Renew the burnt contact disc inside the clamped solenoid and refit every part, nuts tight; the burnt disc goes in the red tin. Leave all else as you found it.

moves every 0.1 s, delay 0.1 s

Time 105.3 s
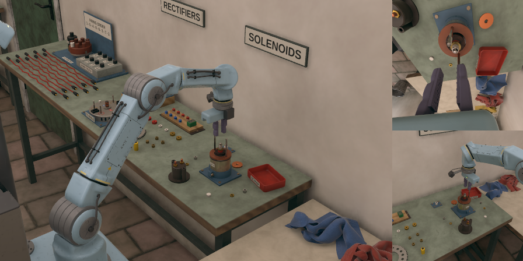C529 R522729659500600500579500561023e462664603

R501529502
R500521500
R499513499
R498508498
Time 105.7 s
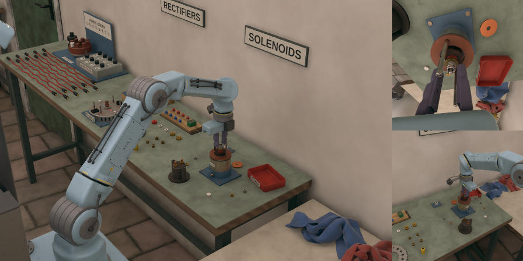C529 R522741660500600500579500561023e464667606

R499504499
hold
hold
R500500500500500500487
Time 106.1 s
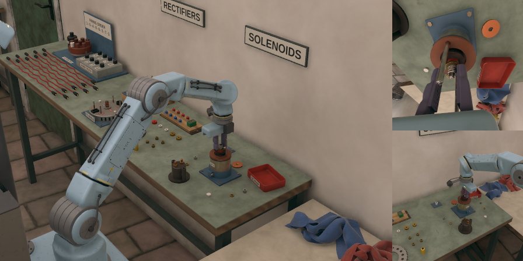C529 R522742660500600500579500561023e464667606

R499500499
hold
hold
R500500500500500500495
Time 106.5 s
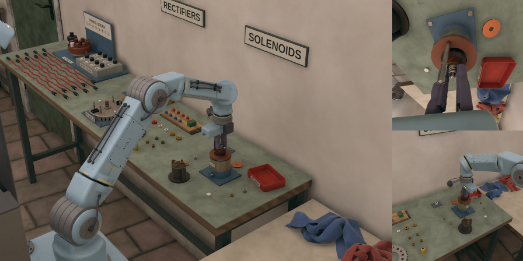C529 R521742660500600500579500561014e464667606

hold
R500500500500500500495
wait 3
R500492500
R500482500
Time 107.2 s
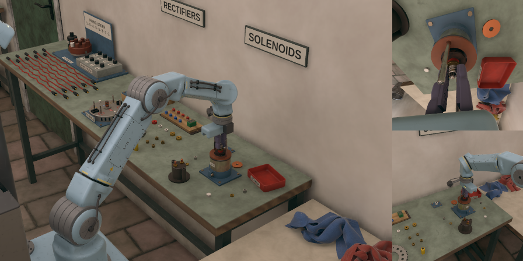C529 R521742660500600500579500561013e464667606

R500473501
R499468503
R497468509
R494471516
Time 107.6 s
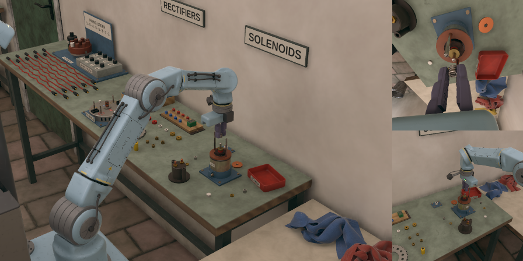C529 R521730660500600500579500561013e463665605

R491484526
R488500532
R487518536
R487531536
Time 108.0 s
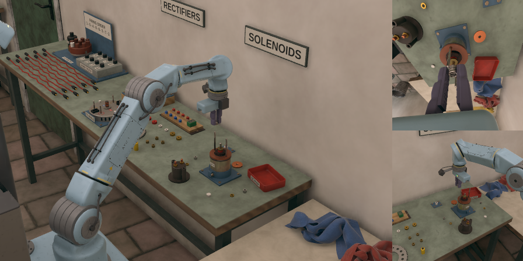C529 R517725672500600500579500561013e462669611

R488540533e504526522
R489545529
R491548525
R493549520
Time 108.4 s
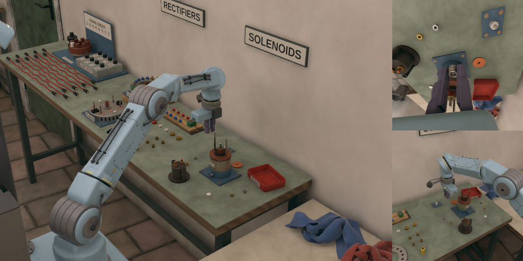C529 R512743686500600500579500561013e463680620

R495549515
R496545510
R497537505
R500525502
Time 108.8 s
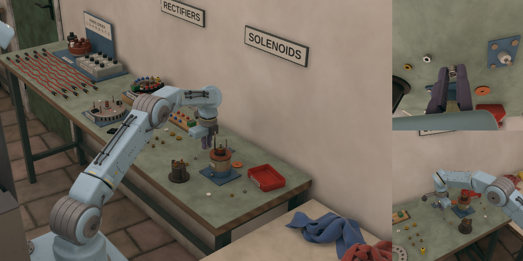C529 R510764692500600500579500561013e464691627

R500516500
R500511500
hold
R500502500
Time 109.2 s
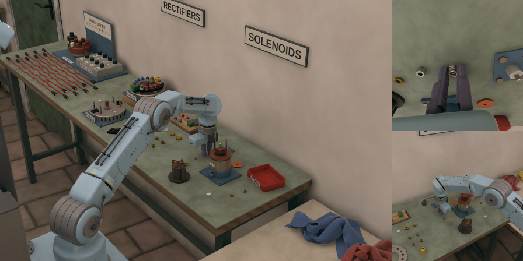C529 R510770692500600500579500561013e464694629

hold
hold
R500501500500500500517
hold
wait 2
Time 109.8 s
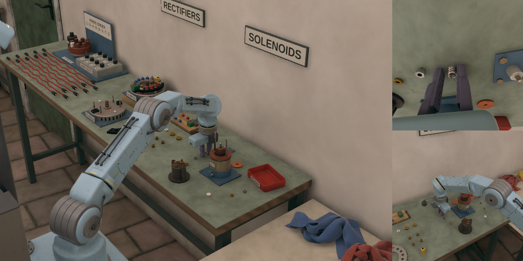C529 R510770692500600500579500561027e464694629

hold
hold
R501495500
R502485501
R504472498
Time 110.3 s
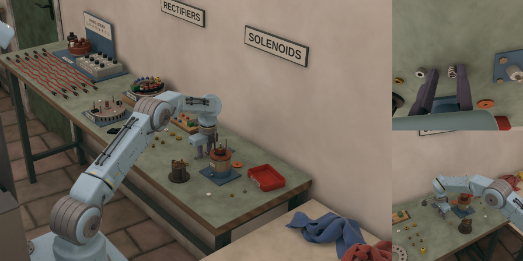C529 R510770692500600500579500561030e464694629

R504461494
R505453489
R506451484
R508454480
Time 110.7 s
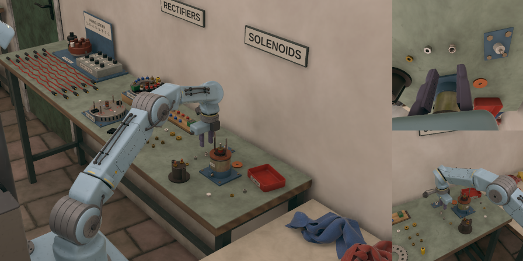C529 R512754690500600500579500561030e464687625

R510454477
R511456473
R512460470
R512468469
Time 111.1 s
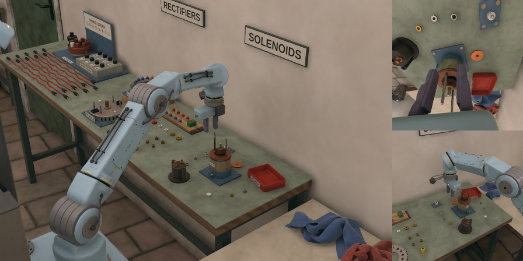C529 R516734680500600500579499561030e463677617

R512480469
R511496472
R510511476
R507526482e506495490
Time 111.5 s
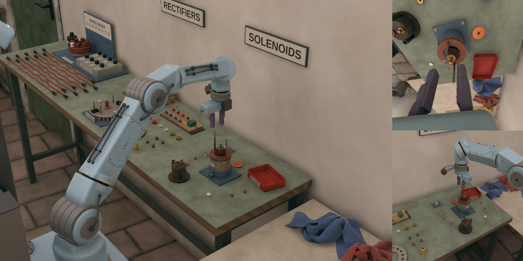C529 R521725666500600500579499561030e463668608

R504536490
R502535495
R501528498
R500519499
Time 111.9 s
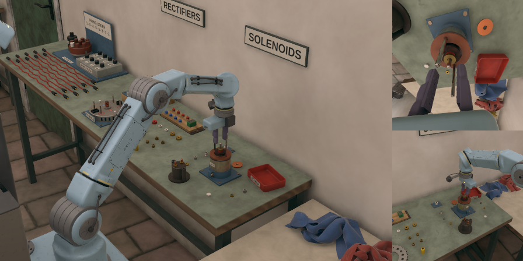C529 R523738661500600500579500561030e465668606

R498512499
R498506499
hold
R500500500
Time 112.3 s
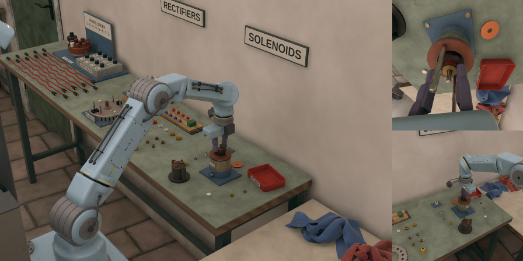C529 R522744660500600500579500561030e466669607

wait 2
R500500500500500500488
hold
R499500499
hold
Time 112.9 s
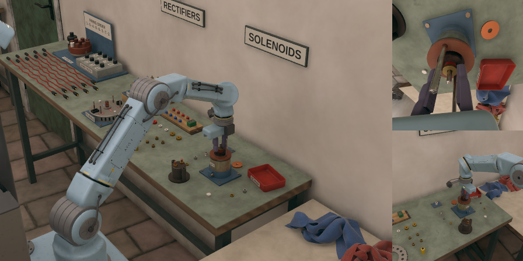C529 R522744660500600500579500561023e466669607

R500500500500500500493
hold
R500500500
hold
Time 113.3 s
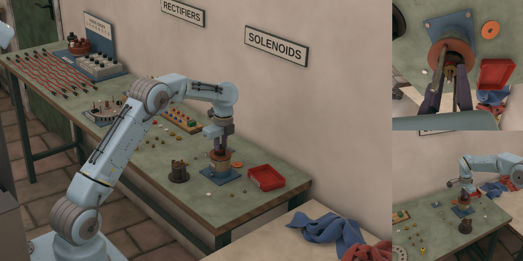C529 R522744660500600500579500561021e466668606

hold
R500492500
R500483500
R500475500
R500472499
